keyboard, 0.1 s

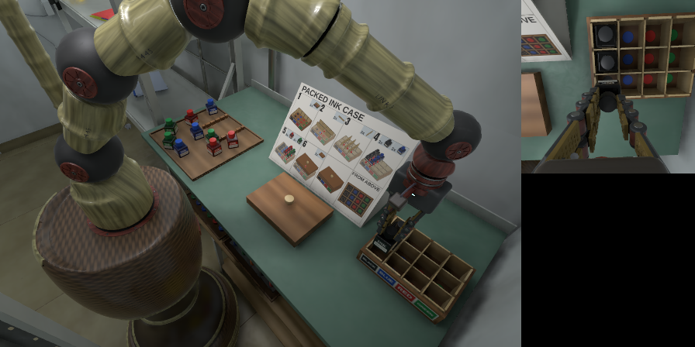R 305 557 353, 0 100 0, 65 0 -76, 25. Base. Camera 715, -1 72 70, 100 2 0

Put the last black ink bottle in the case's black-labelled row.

> f3 x10
